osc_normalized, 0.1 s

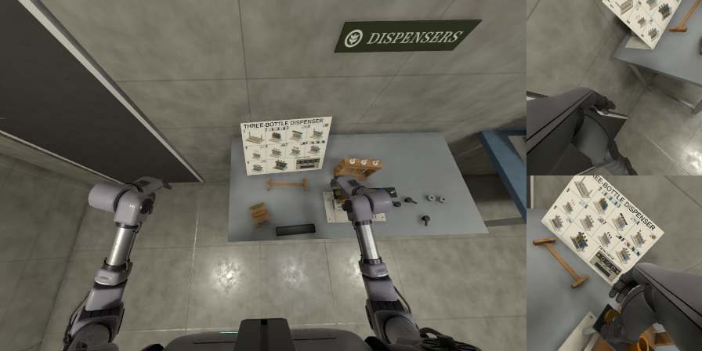R 431 -340 150, -1 0 -100, 98 20 -1, 44, tips 12 14 125, 23 73 125, 5 73 125, -11 40 66, -27 38 60. L 393 403 239, -22 22 -95, -92 26 28, 96, tips 15 12 123, 26 -105 124, 5 -106 125, -16 -106 122, -40 -102 103. Base. Camera 216 -2 916, 36 -1 -93, -3 -100 0

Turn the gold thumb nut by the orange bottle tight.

[-0.098, 0.000, -0.002, 0.000, 0.000, 0.000, 0.24, 0.000, 0.000, 0.000, 0.000, 0.000, 0.000, 0.000, 0.000, 0.000, 0.000, 0.000, 0.000, 0.000, 0.000, 0.000, 0.000, 0.000, 0.000, 0.000, 0.000, 0.000, -1.00, 0.000, 0.000, 0.000, 0.000, 0.000, 0.000, 0.000, 0.000, 0.000, 0.000, 0.000, 0.000, 0.000, 0.000, 0.000, 0.000, 0.000, 0.000]
